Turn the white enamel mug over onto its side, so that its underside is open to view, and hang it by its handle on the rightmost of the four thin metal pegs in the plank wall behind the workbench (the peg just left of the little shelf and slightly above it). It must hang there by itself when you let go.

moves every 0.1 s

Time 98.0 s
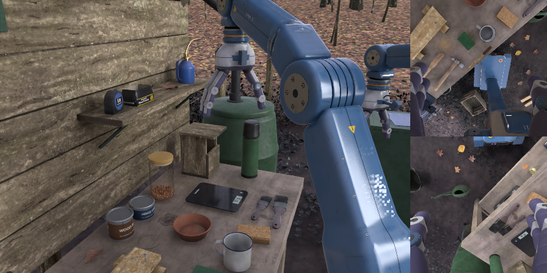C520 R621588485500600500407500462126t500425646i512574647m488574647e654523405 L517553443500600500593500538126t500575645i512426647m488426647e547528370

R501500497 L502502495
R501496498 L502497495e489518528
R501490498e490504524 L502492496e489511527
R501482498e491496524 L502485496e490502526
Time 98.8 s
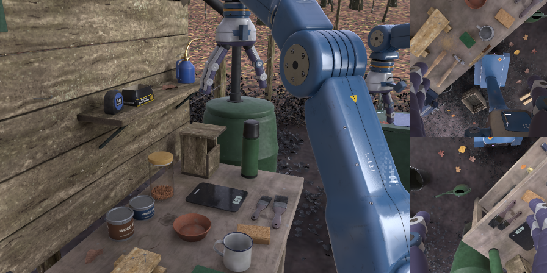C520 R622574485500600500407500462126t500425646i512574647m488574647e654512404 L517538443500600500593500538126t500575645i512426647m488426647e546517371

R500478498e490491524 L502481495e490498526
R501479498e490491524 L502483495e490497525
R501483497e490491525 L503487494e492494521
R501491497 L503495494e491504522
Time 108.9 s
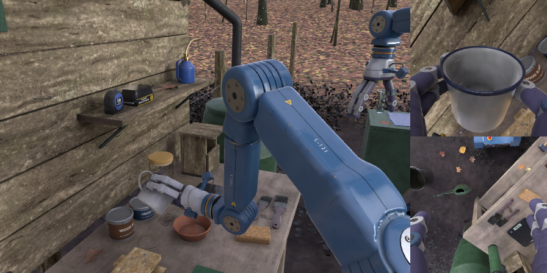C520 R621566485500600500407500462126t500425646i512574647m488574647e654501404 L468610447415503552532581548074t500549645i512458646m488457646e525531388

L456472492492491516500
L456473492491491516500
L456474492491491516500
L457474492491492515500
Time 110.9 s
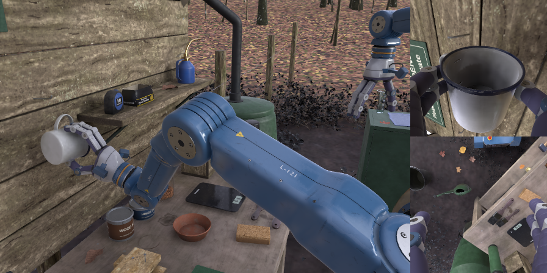C520 R621566485500600500407500462126t500425646i512574647m488574647e654501404 L416575445413459527461591515074t500549645i512458646m488457646e501543373

L497472517504502498500
L494473517505502498500
L491477516505503498500
L488484512503502499500
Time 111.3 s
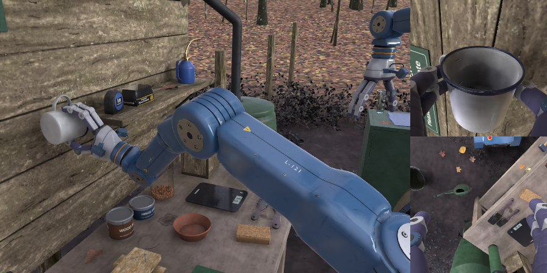C520 R622566485500600500407500462126t500425646i512574647m488574647e654501404 L412565454413459528465591523074t500549645i512458646m488457646e504542377

L487490507503502499500
L488495503502501499500
L489499502503500498500
L491503502504499496500
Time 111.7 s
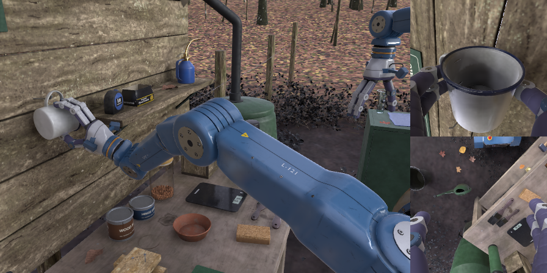C520 R621566485500600500407500462126t500425646i512574647m488574647e654501404 L406565457412460527468591528074t500549645i512458646m488457646e505547381

L493505502504498495500
L495506501503498496500
L499511500503499496500
L503516498503499495500
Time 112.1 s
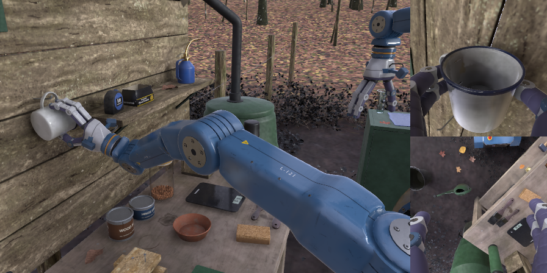C520 R621566485500600500407500462126t500425646i512574647m488574647e654501404 L403566461410463522471589534074t500549645i512458646m488457646e506554385

L506518497503498494500
L507518495501498495500
hold
L506513492
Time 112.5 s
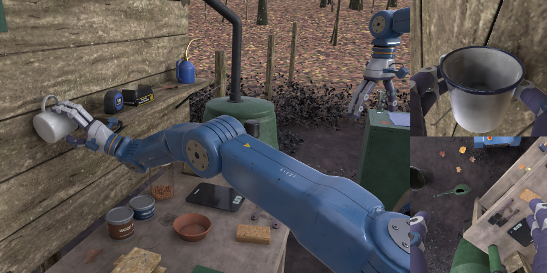C520 R621566485500600500407500462126t500425646i512574647m488574647e654501404 L404568462408465519474589538074t500549645i512458646m488457646e507557388

hold
hold
L505513492498500498500t500486499i500512499m500512499
Lt500495500i500504500m500504500
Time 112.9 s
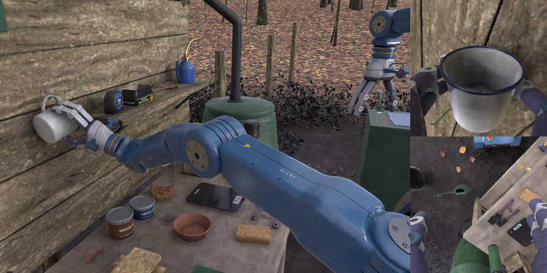C520 R621566485500600500407500462126t500425646i512574647m488574647e654501404 L404568462409464519474588539075t500549645i512457647m488457646e507557388

Lt500501500i500499500m500499500
Lt500503500i500497500m500497500
Lt500505500i500496500m500496500
Lt500514500i500484500m500484500
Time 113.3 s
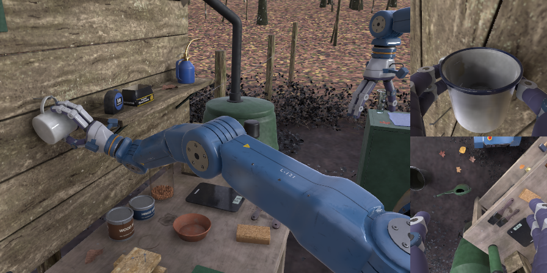C520 R621566485500600500407500462126t500425646i512574647m488574647e654501404 L404568462409464519474588539084t500553645i512453647m488452647e507557388

Lt500511500i500486500m500487500
Lt500505500
Lt500499500i500498500
hold
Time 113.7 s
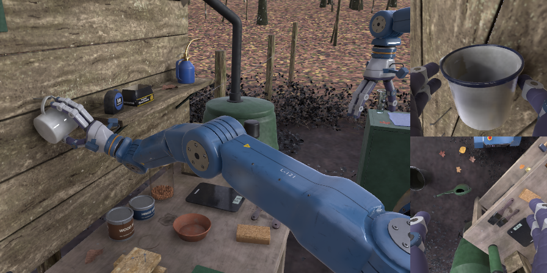C520 R621566485500600500407500462126t500425646i512574647m488574647e654501404 L404568462409464519474588539102t500560646i512441647m488441647e507557388

hold
hold
L506513491t500502500i500498500m500498500
L513514488
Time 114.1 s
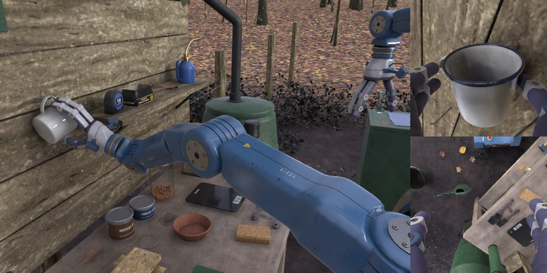C520 R621566485500600500407500462126t500425646i512574647m488574647e654501404 L404568462409464519474588539104t500561646i512440647m488440647e507557388

L522514484498499499500t500505500i500494500m500494500
L530514481499499500500t500505500
L535519479
L538522478499500499500
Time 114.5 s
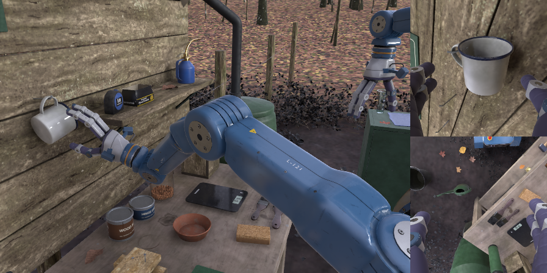C520 R621566485500600500407500462126t500425646i512574647m488574647e654501404 L417574456409465520474589538114t500566646i512435647m488435647e509547385

L538522479
L533516481
L527513484
L515506489
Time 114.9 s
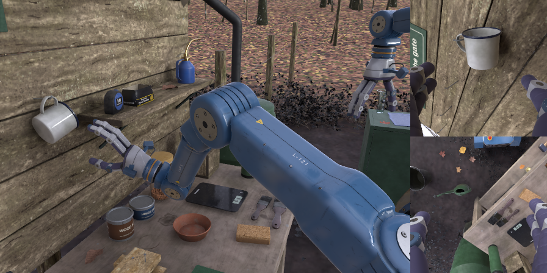C520 R621566485500600500407500462126t500425646i512574647m488574647e654501404 L430581450409465520474589538115t500567646i512435647m488435647e511541384

L506502494
hold
hold
hold
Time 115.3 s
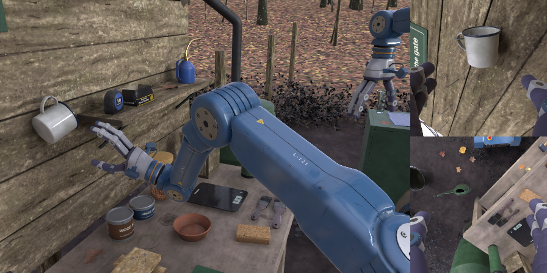C520 R621566485500600500407500462126t500425646i512574647m488574647e654501404 L431581449408465520474589538115t500567646i512435647m488435647e512541385

hold
L500498496
L499498496
hold
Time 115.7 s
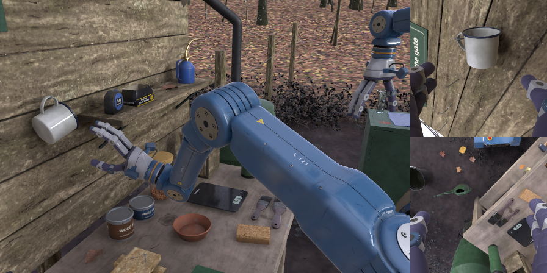C520 R621566485500600500407500462126t500425646i512574647m488574647e654501404 L431581449408465520474589538115t500567646i512435647m488435647e512541384

hold
hold
hold
hold
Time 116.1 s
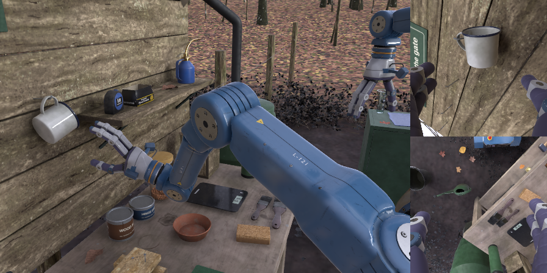C520 R621566485500600500407500462126t500425646i512574647m488574647e654501404 L431581449408465520474589538115t500567646i512435647m488435647e512541384

hold
hold
hold
hold
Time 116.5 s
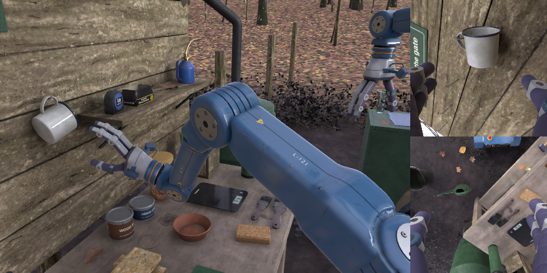C520 R621566485500600500407500462126t500425646i512574647m488574647e654501404 L431581449408465520474589538115t500567646i512435647m488435647e512541384

hold
hold
hold
hold
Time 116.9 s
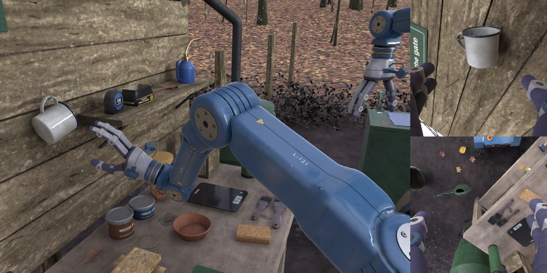C520 R621566485500600500407500462126t500425646i512574647m488574647e654501404 L431581449408465520474589538115t500567646i512435647m488435647e512541384

hold
hold
hold
hold
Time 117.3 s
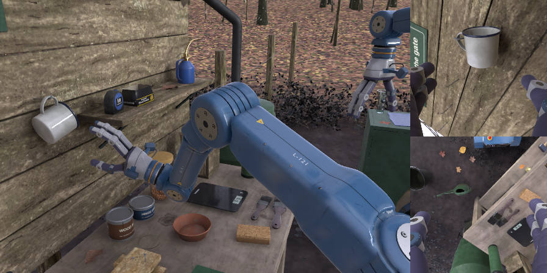C520 R621566485500600500407500462126t500425646i512574647m488574647e654501404 L431581449408465520474589538115t500567646i512435647m488435647e512541384

done
